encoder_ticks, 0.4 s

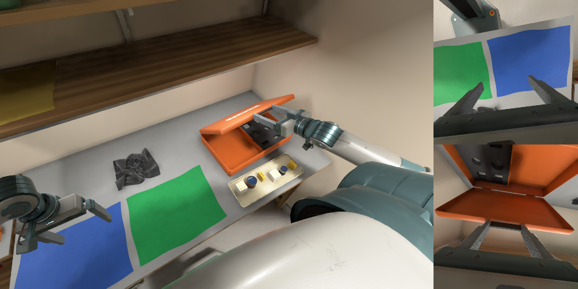R joints -37 56 20 129 20 -27 39, 523 -479 1067, 94 9 -34, -9 100 0, 90. L joints 63 56 -84 129 68 -86 72, 438 269 959, 0 0 -100, 0 100 0, 128. Torso joints 856. Base. Head -28 52. Camera 119 -36 1574, 54 -29 -79, -47 -88 0
1632,2683,2275,3514,2275,1745,2486,90,2760,2691,1093,3512,2818,1067,2869,128,856,0,0,2048,1731,2640

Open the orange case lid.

1703,2677,2245,3498,2265,1750,2488,86,2760,2691,1093,3512,2819,1067,2868,128,856,0,0,2048,1731,2640
